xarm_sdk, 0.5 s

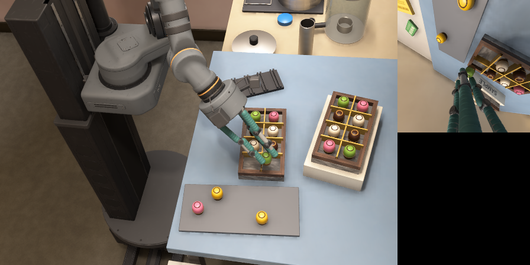R 487 -224 958, 63 -27 -73, -67 28 -68, 28. Base. Camera 571 -888 1947, -21 57 -80, 97 19 -12
arm.set_servo_cartesian([487.0, -223.6, 958.2, -136.9, -0.2, -112.7])
arm.set_gripper_position(185)
base.move(0.0, 0.0, 0.0)

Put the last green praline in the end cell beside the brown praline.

arm.set_servo_cartesian([498.1, -206.1, 943.3, -136.9, 0.0, -112.5])
arm.set_gripper_position(176)
base.move(0.0, 0.1, 0.0)
